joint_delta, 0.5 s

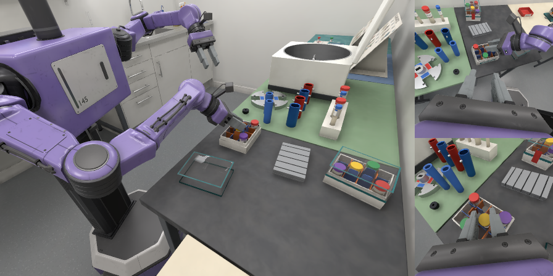R joints 68 11 98 92 6 76 38, 571 122 80, 67 35 -66, 46 -89 0, 27. L joints 70 106 122 133 100 61 -36, 431 289 235, 50 -50 -71, -70 -71 0, 36. Torso joints 714. Camera 643 -482 482, -25 76 -61, 96 26 -6

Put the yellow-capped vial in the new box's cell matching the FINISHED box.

R492502497499495489505494
